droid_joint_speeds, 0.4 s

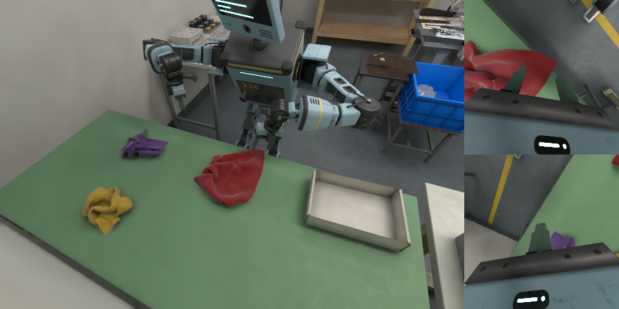R joints 144 56 -93 115 107 -98 -76, 449 -266 163, 0 0 -100, 70 71 -1, 0. L joints 119 47 -85 121 91 -77 -77, 451 133 47, 5 -27 -96, -49 83 -26, 59. Torso joints 332. Base. Camera 1124 332 751, -60 -31 -73, -41 91 -5

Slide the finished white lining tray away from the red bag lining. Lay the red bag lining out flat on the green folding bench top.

[0.00, 0.00, 0.00, 0.00, 0.00, 0.00, 0.00, 1.00, -0.49, 0.62, 0.25, 0.12, 0.51, 0.72, -1.77, 0.41, -0.003, 0.000, 0.000, 0.000]
